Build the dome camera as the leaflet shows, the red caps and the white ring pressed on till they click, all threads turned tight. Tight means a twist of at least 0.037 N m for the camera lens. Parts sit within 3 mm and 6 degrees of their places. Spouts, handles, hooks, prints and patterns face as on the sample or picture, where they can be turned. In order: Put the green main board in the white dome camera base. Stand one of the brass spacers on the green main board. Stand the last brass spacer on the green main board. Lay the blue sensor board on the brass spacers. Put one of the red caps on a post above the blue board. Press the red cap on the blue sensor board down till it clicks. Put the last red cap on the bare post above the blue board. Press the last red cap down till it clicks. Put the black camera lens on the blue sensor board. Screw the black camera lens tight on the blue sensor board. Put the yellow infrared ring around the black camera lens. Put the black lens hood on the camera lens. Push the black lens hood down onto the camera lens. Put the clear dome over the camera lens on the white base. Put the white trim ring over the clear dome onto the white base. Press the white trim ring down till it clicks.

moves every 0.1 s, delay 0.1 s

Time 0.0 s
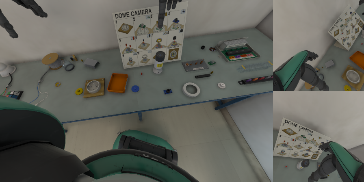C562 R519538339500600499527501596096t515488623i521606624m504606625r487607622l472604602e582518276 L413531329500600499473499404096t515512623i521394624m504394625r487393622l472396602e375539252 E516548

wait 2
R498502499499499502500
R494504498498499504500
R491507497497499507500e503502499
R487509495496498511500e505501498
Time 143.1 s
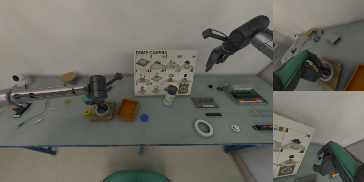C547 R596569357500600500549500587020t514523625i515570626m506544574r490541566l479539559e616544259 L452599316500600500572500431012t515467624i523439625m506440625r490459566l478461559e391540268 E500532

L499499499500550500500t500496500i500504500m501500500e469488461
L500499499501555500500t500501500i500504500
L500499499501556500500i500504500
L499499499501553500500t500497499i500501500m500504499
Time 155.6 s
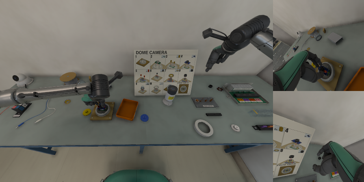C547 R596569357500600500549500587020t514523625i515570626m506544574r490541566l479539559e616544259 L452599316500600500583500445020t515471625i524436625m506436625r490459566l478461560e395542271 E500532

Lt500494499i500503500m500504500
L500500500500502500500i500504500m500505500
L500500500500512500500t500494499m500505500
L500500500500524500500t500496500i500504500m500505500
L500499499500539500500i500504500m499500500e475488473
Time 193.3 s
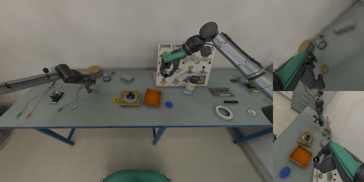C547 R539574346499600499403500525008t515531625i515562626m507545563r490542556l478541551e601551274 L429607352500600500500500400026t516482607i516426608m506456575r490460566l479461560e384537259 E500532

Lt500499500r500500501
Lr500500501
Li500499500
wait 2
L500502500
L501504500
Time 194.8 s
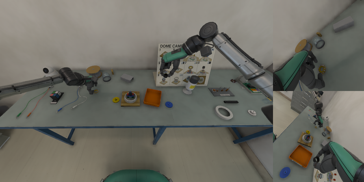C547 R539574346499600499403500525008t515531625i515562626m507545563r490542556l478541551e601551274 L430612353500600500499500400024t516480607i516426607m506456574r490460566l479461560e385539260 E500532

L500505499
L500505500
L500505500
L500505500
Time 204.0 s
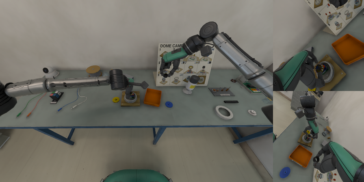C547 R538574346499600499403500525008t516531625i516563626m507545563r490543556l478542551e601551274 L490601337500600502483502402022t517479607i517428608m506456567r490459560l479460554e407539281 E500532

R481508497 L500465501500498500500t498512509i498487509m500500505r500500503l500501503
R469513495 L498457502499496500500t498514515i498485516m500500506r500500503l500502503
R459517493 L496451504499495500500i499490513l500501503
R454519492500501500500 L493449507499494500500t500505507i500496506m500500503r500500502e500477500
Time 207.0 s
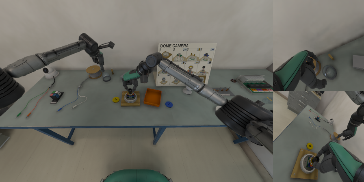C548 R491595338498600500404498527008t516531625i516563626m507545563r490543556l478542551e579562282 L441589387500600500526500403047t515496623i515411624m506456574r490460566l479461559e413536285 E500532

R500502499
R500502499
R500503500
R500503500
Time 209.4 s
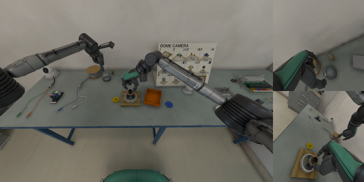C548 R491594338500600500404500527014t515527624i515568625m506543573r490540564l479539558e578561283 L441589387500600500526500403047t515496623i515411624m506456574r490460566l479461559e413536285 E500532

Rt500510497i501489497m500500499r500500499l500501499
Rt500501500i500498500m500500501r500500501l500501500
Rt500501500i500498500r500500501
R501501500t501514496i502485495m500500499r500500499l500500499
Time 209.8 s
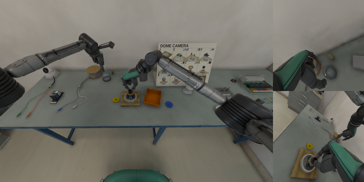C548 R491593338500600500404500527001t515535623i516559625m506543574r490540566l479539559e579561283 L441589387500600500526500403047t515496623i515411624m506456574r490460566l479461559e413536285 E500532

R501504500t500499500i500499500m500501500r500499500l501500500
R500507499t500501500i500499500r500500499
R500506499t500504499i500497499m500500497r500500497l500500497
R500505500499500500500t502517493i503485493l500500497
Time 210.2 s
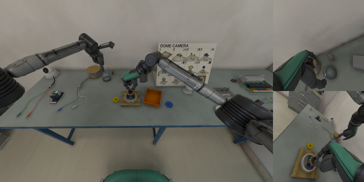C547 R491595338500600500404500527000t515538623i517554624m506544574r490540565l479539559e579562282 L441589387500600500526500403047t515496623i515411624m506456574r490460566l479461559e413536285 E500532

R501506500t503525489i505477488
R500507499t503521490i504481490m500500497r500500497l501501498
R500507499t503519491i503482491m500500497l501501498
R500507499500500499500t501494502i499507503m500500504r500500504l500499504
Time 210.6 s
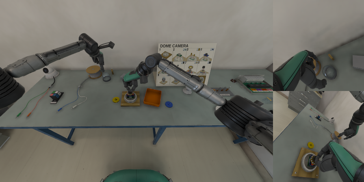C547 R491597338500600500404500527000t514541622i517550622m506544569r490540561l479540555e579562282 L441588387500600500526500403047t515496623i515411624m506456574r490460566l479461559e413536285 E500532

Rt501503500i500501501m500500504r500500504l500499504
Rt502512496i501493497m500500501r500501501l500500501
R500504500t502516495i501491496m500500497r500500497l501500497
R499501501500500500500t500497501i498509503m500500502r500500502l500500501
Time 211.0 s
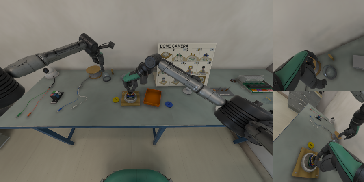C547 R491597338500600500404500527000t514540623i517549623m506544571r490540564l479540558e579562283 L441589387500600500526500403047t515496623i515411624m506456574r490460566l479461559e413536285 E500532

R499497501t501496501m500500502r500500502l500500502
R499495500t501496501i499508503r500500502
R499496500i499506502m500500502r500500501l500500501
hold
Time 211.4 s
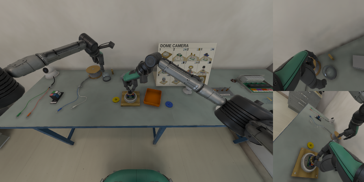C548 R491595338500600500404500527000t515537624i516556625m506544573r490540565l479539559e578562282 L441589387500600500526500403047t515496623i515411624m506456574r490460566l479461559e413535285 E500532

Ri499504501m500500501
hold
Ri500501500
R500503499i500499499
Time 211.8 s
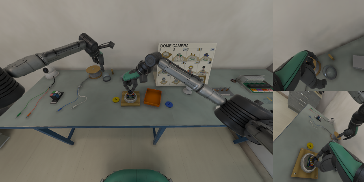C548 R491595338500600500404500527001t515536624i516559626m506544574r490540566l478539559e578562283 L441588387500600500526500403047t515496623i515411624m506456574r490460566l479461559e413535285 E500532

R501506499
R501508499i500499500
R502510499499500499500t500501500
R502511499i500498500
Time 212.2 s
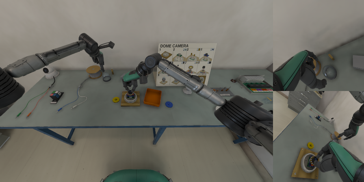C547 R491597338500600500404500527000t515536624i516558626m506544574r490540566l478539559e578563282 L441588387500600500526500403047t515496623i515411624m506456574r490460566l479461559e413536285 E500532

R502514498
R503515498i500498500
R503514499i500499500
R502509499t500502500
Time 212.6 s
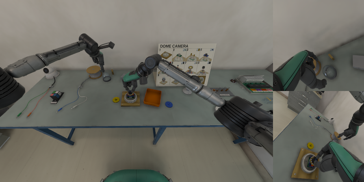C547 R491597339499600501404499527000t515536624i516557625m506544574r490540566l478539559e578563283 L441589387500600500526500403047t515496623i515411624m506456574r490460566l479461559e413536285 E500532

R502503500499500499500
R501499500
R501495500i500499500
R500494500
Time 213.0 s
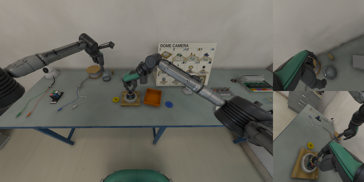C548 R491596338500600500404500527000t515537624i516557626m506544574r490540566l478539559e578562282 L441589387500600500526500403047t515496623i515411624m506456574r490460566l479461559e413535285 E500532

Rt500499500
Ri500501500
hold
hold
hold
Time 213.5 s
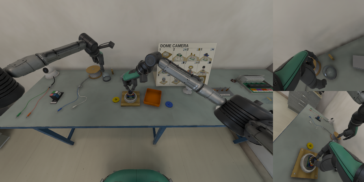C548 R491595338500600500404500527000t515537624i516557626m506544574r490540566l478539559e578562283 L441588387500600500526500403047t515496623i515411624m506456574r490460566l479461559e413536285 E500532

hold
Lt500502500i501497501m500500504
Lt500507501i503491502m499495523
Lt500512501i506490502m499472544
Lt500513500i506487500m500448545
Lt500510499i506492499m501444527
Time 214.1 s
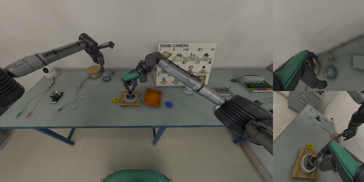C548 R491595338500600500404500527000t515537624i516557626m506544574r490540566l478539559e578562283 L441588387500600500526500403068t515505624i519401626m505444609r490460566l479461559e413536285 E500532

Lm501461508
hold
hold
R503491499500501500500t500497500i500503500 L500505497t500497501i500505501m500503500e498498499
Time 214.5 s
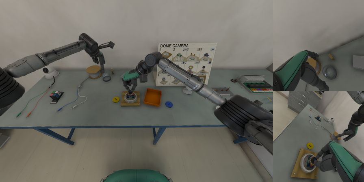C548 R491595338500600500404500527000t515537624i516557626m506544574r490540566l478539559e578562283 L441589387500600500526500403096t515512623i524394624m506395626r490460566l479461559e413536285 E500532

R508483498500503500500t500491500i499508500 L500510495t500492502i500511501m500509500
R522484495500507500500t500486500i499514500 L500511495t500489502i500514501m500511500
R537491491500511500500t500483500i499517500e536497484 L501510495500501500500t500488501i500511500m500511500
R546498490500515500500t500482500i500518500e543498477 L501505497t500490500i500504500m500504500
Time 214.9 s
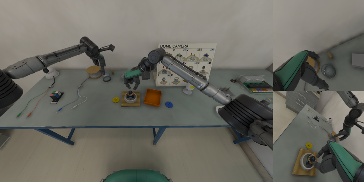C547 R498590337500600500406500534014t515527624i515567626m506544574r490540566l478539559e587560279 L441593385500600500526500403083t515503625i524407626m506404626r490460566l479461559e411537284 E500532

R548502490500517500500t500482500i500518500 L501501499t500499499i500502500m500505500
R547506490499517500500t500481500i500518500 Lt500498500
R544506490499518500500t500481500i500518500 Lm500501500
R543507490500518500500t500484499i500515499 Lt500494500i500503500m500502500r500499498l500499498
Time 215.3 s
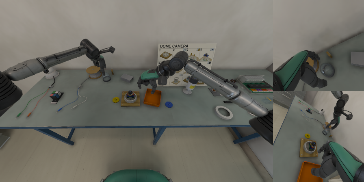C547 R518591333500600500417500556047t515504625i515590626m506544574r490540566l478539559e604560267 L441594385500600500525500403073t515498625i524410626m506410626r490460566l479461559e411537284 E500532

R542506491500518500500 Lt500501500i500499500m501500500r499500500l500499500
R541506491499517500500t500496500 Lt500497500i500501500m500503500r500500499l500499500
R541506491499517500500 Lt500501500i500499500m501500500r500500501l500500501
R542507491500518500500
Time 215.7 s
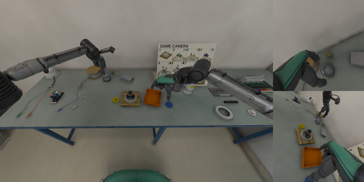C547 R536594329499600500435499576066t515491624i515602625m506544574r490540566l478539559e616556253 L441594385500600500525500403069t515495625i524411626m506411626r490460565l479460559e411537284 E500532

R544507491500518500500 Lm500499500
R546507490499517500500
R547507490499517500500
R545506490500515500500
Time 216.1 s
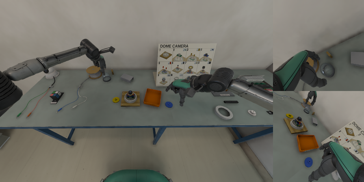C547 R555597325499600500458500591066t515492624i515602625m506544574r490540566l478539559e625547239 L441594385500600500525500403069t515495625i524411626m506411626r490460566l479461559e411537284 E500532

R541506491500513499500
R532505493500509499500
R521503496500505500500
R510501498
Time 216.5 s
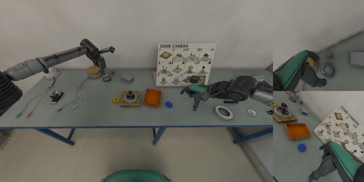C547 R571599322500600501474499596066t515492624i515602625m506544574r490540566l478539559e628537230 L441594385500600500525500403069t515495625i524411626m506411626r490460566l479461559e411537284 E500532

hold
hold
hold
L500503503
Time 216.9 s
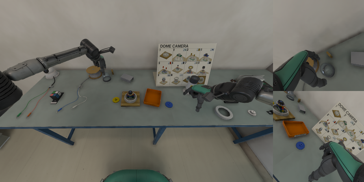C547 R573599322500600500474500597066t515492624i515602625m506544574r490540566l478539559e628536230 L441594385500600500525500403069t515495625i524411626m506411626r490460566l479461559e411537284 E500532

L500508506
L500515505
L500520502
L500522500501500499500
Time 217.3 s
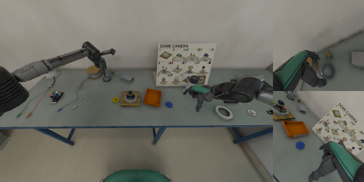C547 R573599322500600500474500597066t515492624i515602625m506544574r490540566l478539559e628536230 L441600387500600499525500403069t515495625i524411626m506411626r490460566l479461559e414540285 E500532

L500520500
L499516500
L500511499
L500506499
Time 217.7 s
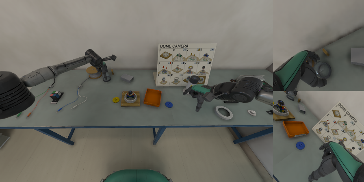C547 R573599322500600500474500597066t515492624i515602625m506544574r490540566l478539559e628536230 L442607387501600500525500403069t515495625i524411626m506411626r490460566l479461559e415543285 E500532

hold
hold
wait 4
L500500500500499501500t500497500i500504500m500505500
L500500501
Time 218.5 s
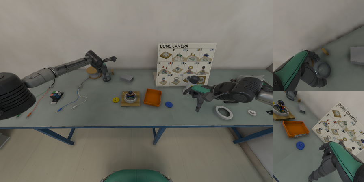C547 R573599322500600500474500597066t515492624i515602625m506544574r490540566l478539559e628536230 L442607387500600500525500403069t515495625i524412626m506411626r490460566l479461559e415543285 E500532

Li500504500m500505500
L500499500t500497500i500504500m500505500
Li500504500m500505500
Lt499497500i500504500m500505500
